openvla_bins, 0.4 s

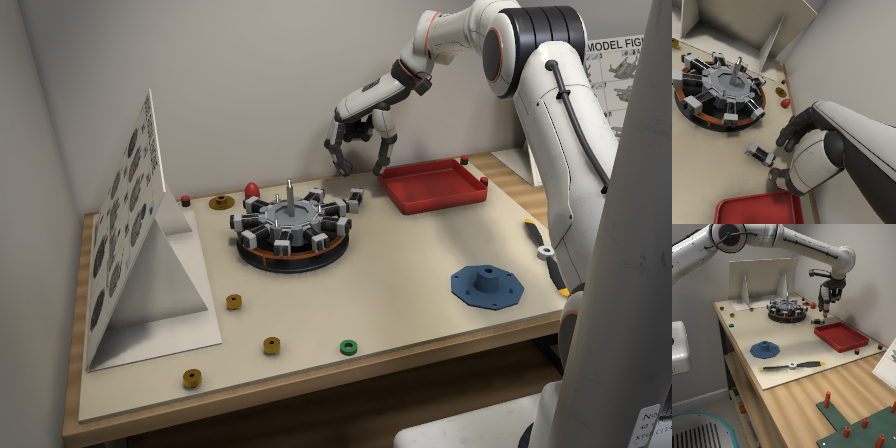R 53 -118 1237, 2 85 52, -98 -9 17, 42, tips 21 35 177, 34 98 178, 9 98 178, -14 57 94, -30 56 85. Base. Camera 628, -2 -86 -52

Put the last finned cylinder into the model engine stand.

118 151 129 128 129 129 74 128 130 128 128 127 129 128 127 128 128 128 128 128 128 128 128 128 128
